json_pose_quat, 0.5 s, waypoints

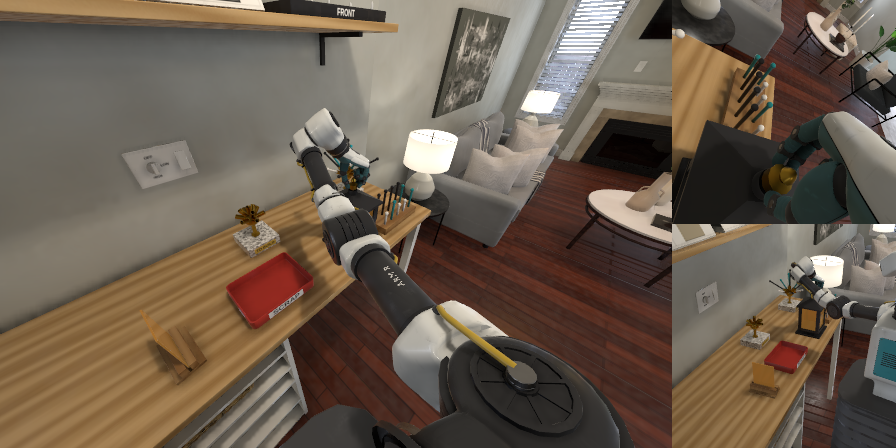R 564 -508 260, 0 0 -100, -21 -98 0, 22, tips 16 29 124, 23 67 125, 6 65 125, -10 40 61, -21 40 55. Base. Head -37 38. Camera 66 -56 625, 62 -47 -62, -61 -80 0
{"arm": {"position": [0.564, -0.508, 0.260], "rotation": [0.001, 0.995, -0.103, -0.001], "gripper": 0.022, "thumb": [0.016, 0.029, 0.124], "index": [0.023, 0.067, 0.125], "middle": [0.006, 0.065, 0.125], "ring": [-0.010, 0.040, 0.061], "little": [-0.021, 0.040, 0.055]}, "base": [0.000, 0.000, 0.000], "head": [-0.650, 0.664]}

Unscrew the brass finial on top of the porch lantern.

{"arm": {"position": [0.564, -0.509, 0.260], "rotation": [-0.001, 0.939, 0.343, -0.001], "gripper": 0.008, "thumb": [0.016, 0.042, 0.121], "index": [0.023, 0.061, 0.123], "middle": [0.006, 0.060, 0.124], "ring": [-0.010, 0.041, 0.057], "little": [-0.021, 0.041, 0.052]}}
